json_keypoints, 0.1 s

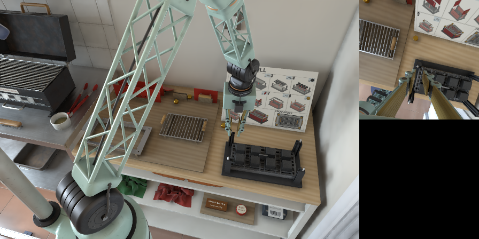R 616 -260 153, 0 0 -100, 28 -96 0, 26. Base. Camera -176 -402 1054, 61 32 -72, 41 -91 -5
{"arm": {"points": [615.9, -259.4, 272.7, 609.4, -237.9, 152.6, 622.4, -281.9, 152.8]}, "base": [0.0, 0.0, 0.000]}

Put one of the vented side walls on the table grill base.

{"arm": {"points": [631.8, -201.4, 285.6, 622.3, -181.0, 165.6, 641.0, -222.0, 165.7]}, "base": [-0.1, 0.2, 0.000]}
